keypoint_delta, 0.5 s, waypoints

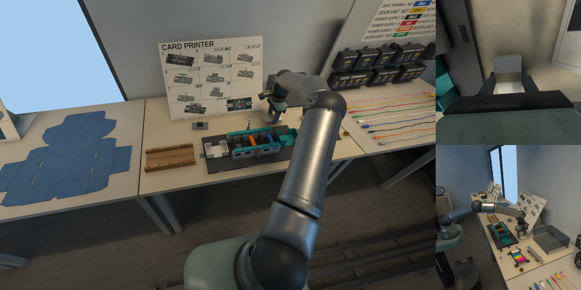R 284 653 722, 0 100 0, -24 0 97, 53. Base. Head -11 50. Camera 672, 0 77 64, 100 0 0

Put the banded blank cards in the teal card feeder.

R510433454497501511503501492 B500500500
